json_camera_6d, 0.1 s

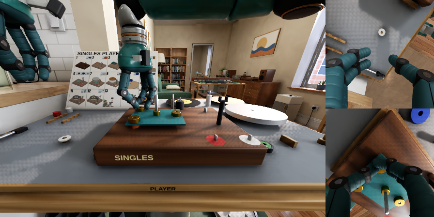R -68 -13 308, -1 95 32, 66 -24 72, 1, tips 0 -10 142, 12 -2 140, -12 20 148. L -264 -70 213, 1 95 32, 42 29 -86, 30, tips 0 24 146, 12 -23 147, -12 -23 147. Base. Head 0 19. Camera 178, 0 -95 -32
{"right": {"position": [-0.068, -0.013, 0.308], "rotation": [-0.755, -0.216, 0.620, 0.656, -0.237, 0.716], "gripper": 0.001, "thumb": [0.000, -0.010, 0.142], "index": [0.012, -0.002, 0.140], "middle": [-0.012, 0.020, 0.148]}, "left": {"position": [-0.264, -0.070, 0.213], "rotation": [0.908, -0.140, 0.394, 0.418, 0.291, -0.861], "gripper": 0.030, "thumb": [0.000, 0.024, 0.146], "index": [0.012, -0.023, 0.147], "middle": [-0.012, -0.023, 0.147]}, "base": [0.000, 0.000, 0.000], "head": [-0.001, 0.329]}

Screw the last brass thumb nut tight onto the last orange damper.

{"right": {"position": [-0.067, -0.011, 0.308], "rotation": [-0.948, -0.106, 0.299, 0.317, -0.299, 0.900], "gripper": 0.016, "thumb": [0.000, -0.019, 0.144], "index": [0.012, 0.015, 0.144], "middle": [-0.012, 0.026, 0.147]}, "left": {"position": [-0.264, -0.070, 0.213], "rotation": [0.908, -0.140, 0.394, 0.418, 0.292, -0.860], "gripper": 0.030, "thumb": [0.000, 0.024, 0.145], "index": [0.012, -0.023, 0.147], "middle": [-0.012, -0.023, 0.147]}, "base": [0.000, 0.000, 0.000], "head": [-0.002, 0.329]}
